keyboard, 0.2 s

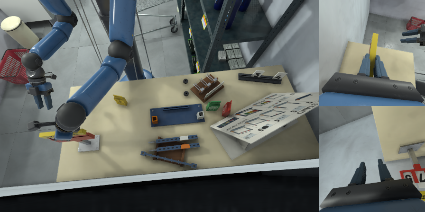R -624 712 310, -10 75 -66, 100 7 -7, 36. L -425 597 144, -64 77 -5, -8 0 100, 16. Base. Camera 848, -5 92 38, 100 6 0

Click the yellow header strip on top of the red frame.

L> a1 f3 s1 x16
